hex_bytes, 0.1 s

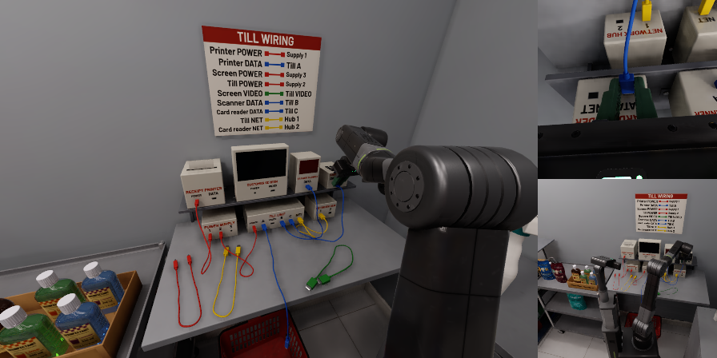R 278 311 659, -14 86 48, -96 0 -28, 16. Base. Head 60 24. Camera 1426, 0 41 91, 100 0 0

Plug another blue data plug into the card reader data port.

7DE7FF80F800800800FFF7FE7FC7FE800800
